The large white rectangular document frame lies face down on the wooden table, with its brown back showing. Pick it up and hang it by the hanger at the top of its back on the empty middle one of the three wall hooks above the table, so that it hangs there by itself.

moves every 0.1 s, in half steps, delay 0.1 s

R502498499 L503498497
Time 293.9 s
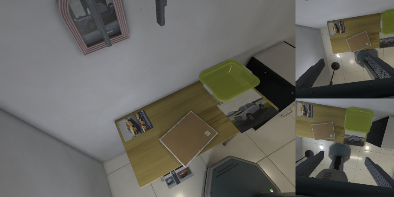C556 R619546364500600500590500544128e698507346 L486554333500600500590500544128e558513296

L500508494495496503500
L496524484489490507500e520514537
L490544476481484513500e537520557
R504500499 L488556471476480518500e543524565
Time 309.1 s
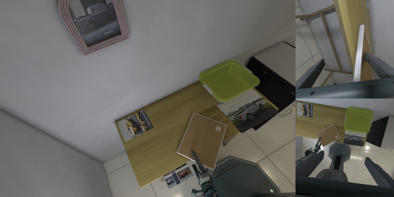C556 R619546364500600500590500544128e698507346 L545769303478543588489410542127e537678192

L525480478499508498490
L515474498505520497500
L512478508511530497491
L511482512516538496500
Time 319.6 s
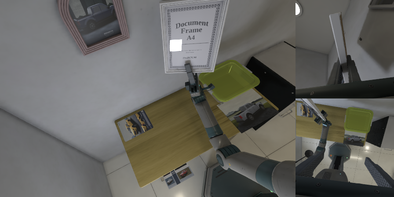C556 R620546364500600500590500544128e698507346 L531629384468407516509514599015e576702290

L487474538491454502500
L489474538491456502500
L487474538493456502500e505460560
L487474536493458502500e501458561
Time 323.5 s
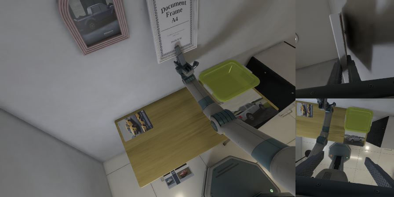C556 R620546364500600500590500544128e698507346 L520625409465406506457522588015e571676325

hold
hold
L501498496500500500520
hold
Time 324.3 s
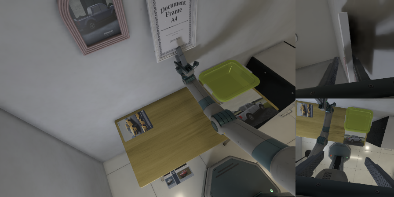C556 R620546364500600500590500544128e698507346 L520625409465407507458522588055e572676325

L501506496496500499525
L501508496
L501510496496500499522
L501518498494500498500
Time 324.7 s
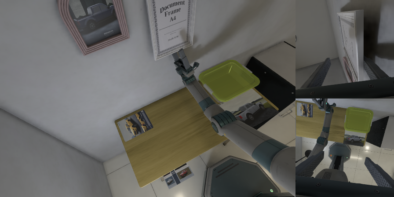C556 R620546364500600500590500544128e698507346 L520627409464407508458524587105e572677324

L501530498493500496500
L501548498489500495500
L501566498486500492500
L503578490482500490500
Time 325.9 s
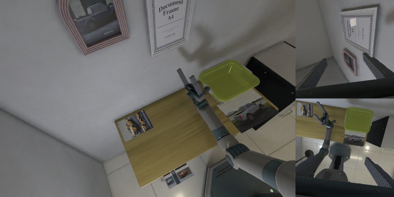C556 R620546364500600500590500544128e698507346 L532651385457413522461541582112e588702291

hold
hold
L501498496
hold
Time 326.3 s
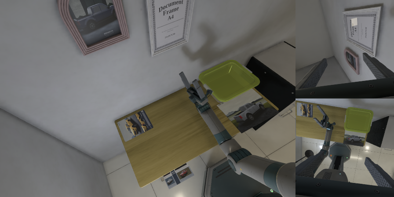C556 R620547364500600500590500544128e698507346 L534653381457412522460540583112e590704286

hold
hold
hold
hold
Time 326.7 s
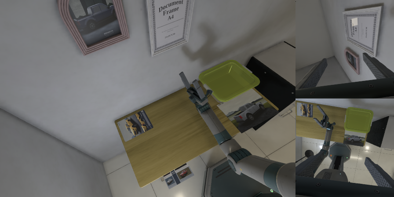C556 R620546364500600500590500544128e698507346 L534652381457412522460540583112e590704286

hold
hold
hold
hold
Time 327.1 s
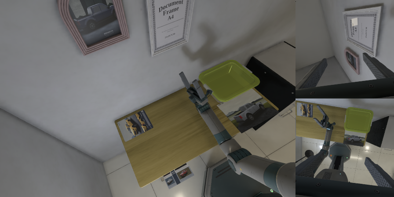C556 R620546364500600500590500544128e698507346 L533653381457412522460540583112e590704286

hold
hold
hold
hold
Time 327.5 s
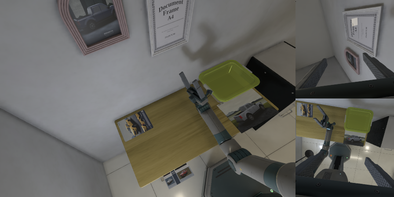C556 R620546364500600500590500544128e698507346 L534652381457412522460540583112e590704286

done
